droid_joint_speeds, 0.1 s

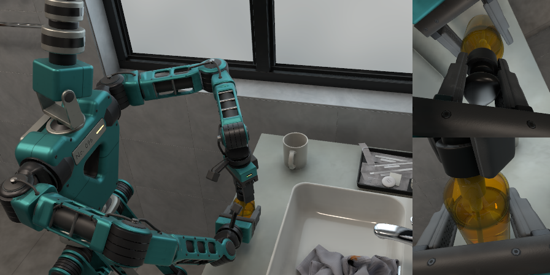R joints 90 12 -136 77 -126 -38 34, 476 103 52, 1 97 -26, 100 -1 0, 64. L joints 93 27 -93 92 -91 90 -68, 480 97 125, 4 5 -100, -73 69 0, 36. Torso joints 157. Camera 803 -792 1063, -33 72 -61, 93 34 -11

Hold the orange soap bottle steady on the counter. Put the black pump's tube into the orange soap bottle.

[0.02, 0.00, 0.08, -0.13, -0.43, -0.19, 0.37, 0.43, 0.05, 0.01, 0.06, 0.03, 0.03, -0.03, -2.00, 1.00, -0.041]
